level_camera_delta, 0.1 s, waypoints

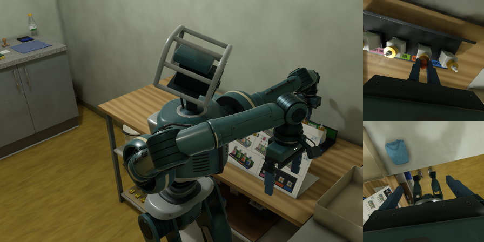R 238 627 763, 0 100 0, -73 0 -69, 110. L 586 940 1624, 0 100 0, 70 0 -72, 17. Base. Camera 1073, -2 50 87, 100 4 0

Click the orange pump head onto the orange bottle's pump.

R500500500 L500502500500500500511 B500500500
